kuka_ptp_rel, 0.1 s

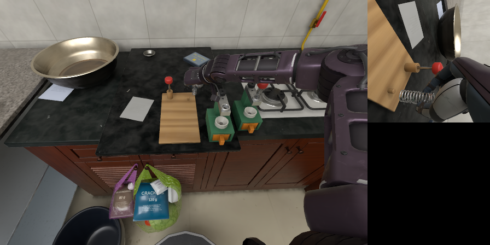R joints 102 42 -120 89 66 -24 -10, 640 -158 132, 55 -26 -80, 42 91 -1, 6, tips 13 26 104, 14 52 105, 6 37 55, -9 35 49, -18 34 45. Torso joints 665. Base. Head -11 50. Camera 127 -17 541, 63 -12 -77, -19 -98 0

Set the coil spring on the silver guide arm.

PTP_REL {A1 2.67, A2 3.54, A3 -0.51, A4 4.61, A5 1.71, A6 -1.14, A7 -2.24}
GRIP(0.0)
SET_ring({ring_x -0.3, ring_y 0.8, ring_z -1.1})
SET_little({little_x -0.3, little_y 1.0, little_z -1.0})
